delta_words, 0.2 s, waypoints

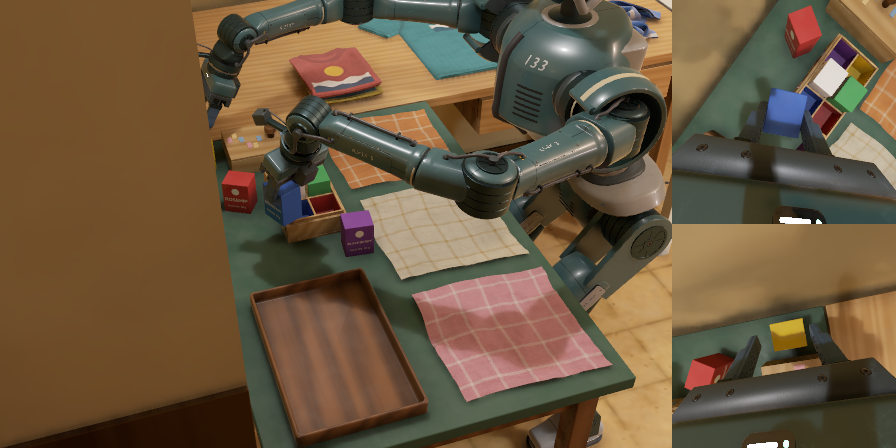R -313 951 1510, -45 88 -14, -31 -1 95, 69. L -124 923 1231, -29 90 32, 75 0 66, 45. Base. Camera 1062, -2 63 77, 100 3 0

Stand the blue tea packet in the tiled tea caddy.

R right 0 L right 6 up 1 away 11 cw 8 close 2 B500500500
